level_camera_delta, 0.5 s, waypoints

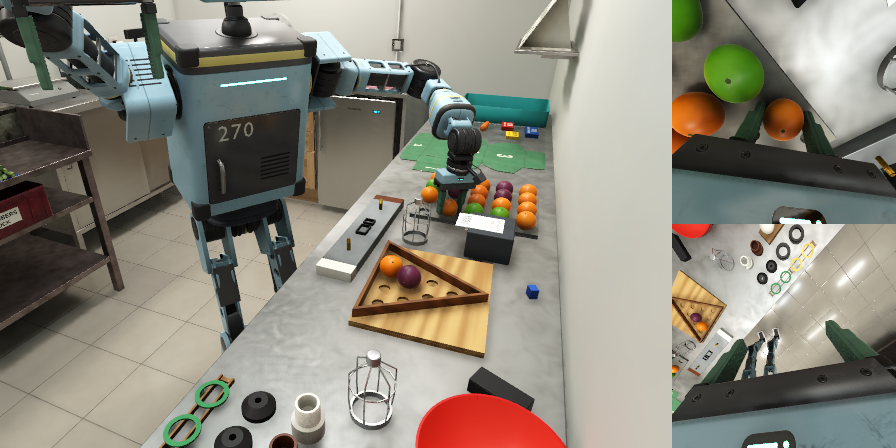R -273 91 545, 5 100 -7, -83 0 -56, 110. L 333 575 1169, -7 100 3, -96 -6 -26, 51. Base. Camera 608, 0 47 88, 100 0 0

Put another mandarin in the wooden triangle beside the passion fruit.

R500500500 L496436491499506499493 B500500500
